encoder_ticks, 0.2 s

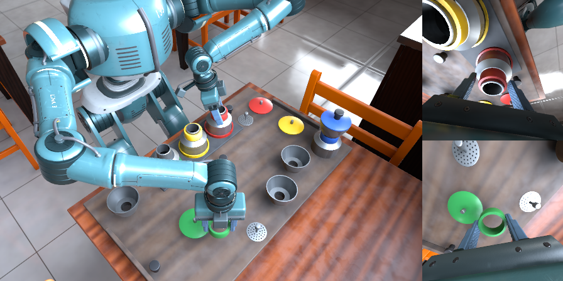R joints 89 27 -101 74 -88 79 -89, 554 -154 66, 1 0 -100, 71 71 0, 54. L joints 105 24 -115 137 -101 83 -22, 293 118 91, 20 21 -96, -71 70 1, 69. Torso joints 335. Base. Camera 785 -415 793, -46 46 -76, 71 70 0
3058,2357,903,2887,1043,2945,1040,54,3241,2323,743,3611,904,2996,1795,69,335,0,0,2048

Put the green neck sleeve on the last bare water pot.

3096,2419,900,3058,1046,2963,1147,45,3261,2331,764,3618,936,3005,1786,69,333,0,0,2048
